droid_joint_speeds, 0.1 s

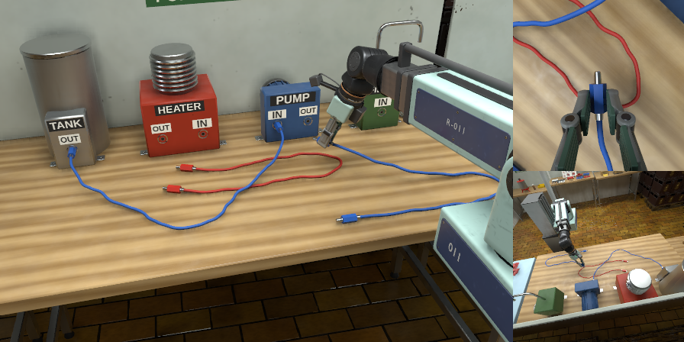R joints 82 87 24 45 15 -69 -40, 186 -585 94, 28 -27 -92, -71 -71 0, 18. Torso joints 661. Base. Camera 564 455 684, -16 -83 -53, -98 20 -2

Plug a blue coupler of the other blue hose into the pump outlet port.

[-0.06, -0.01, 0.030, 0.029, -0.26, 0.14, 0.76, 1.00, 0.000, 0.000, 0.000, 0.00]
